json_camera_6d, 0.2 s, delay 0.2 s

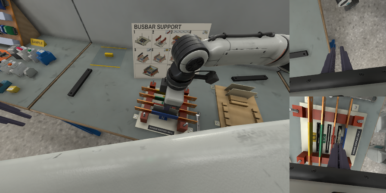R 95 46 436, 0 53 85, -25 82 -51, 2. L -420 78 342, 0 53 85, -25 82 -51, 16. Base. Camera 473, 0 -53 -85
{"right": {"position": [0.095, 0.046, 0.436], "rotation": [0.968, 0.212, -0.132, -0.250, 0.822, -0.512], "gripper": 0.002}, "left": {"position": [-0.420, 0.078, 0.342], "rotation": [0.967, 0.216, -0.134, -0.254, 0.821, -0.510], "gripper": 0.016}, "base": [0.000, 0.000, 0.000]}

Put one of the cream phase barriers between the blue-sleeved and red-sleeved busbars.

{"right": {"position": [0.095, 0.049, 0.440], "rotation": [0.968, 0.212, -0.132, -0.250, 0.822, -0.512], "gripper": 0.000}, "left": {"position": [-0.420, 0.078, 0.342], "rotation": [0.967, 0.216, -0.134, -0.254, 0.821, -0.511], "gripper": 0.016}, "base": [0.000, 0.000, 0.000]}
